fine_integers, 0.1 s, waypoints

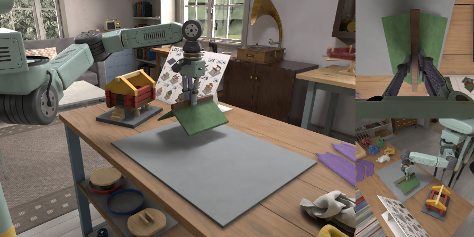R 753 -18 945, 0 0 -100, -2 100 0, 15. Base. Camera 112 -749 1253, 58 73 -37, 78 -62 0
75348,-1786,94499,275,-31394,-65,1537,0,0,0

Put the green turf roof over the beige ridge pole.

74704,1336,97098,474,-31430,13,722,-8,-41,-2
